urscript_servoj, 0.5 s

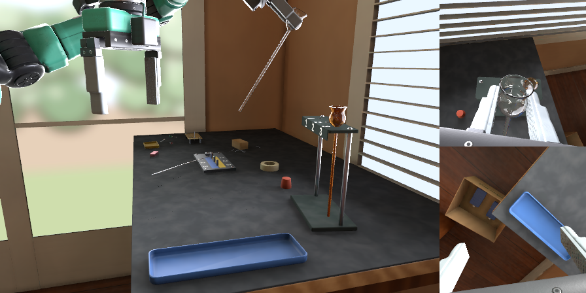R joints 108 7 -92 81 -73 93 -105, 573 77 294, 0 0 -100, 0 100 0, 110. L joints 127 52 -110 87 76 -73 -126, 739 420 431, 66 22 -71, 32 -95 0, 32. Torso joints 598. Camera 895 -310 347, -40 88 -25, 91 41 0
servoj([1.8811, 0.1139, -1.6030, 1.4109, -1.2697, 1.6227, -1.8403]) # right
rq_move(0) # right
servoj([2.2136, 0.9110, -1.9244, 1.5264, 1.3274, -1.2718, -2.1971]) # left
rq_move(181) # left
set_torso([0.598])

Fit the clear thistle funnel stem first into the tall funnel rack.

servoj([1.8806, 0.1151, -1.6031, 1.4124, -1.2701, 1.6221, -1.8402]) # right
servoj([2.1926, 0.9736, -1.8950, 1.4593, 1.2412, -1.0678, -2.3593]) # left
rq_move(204) # left
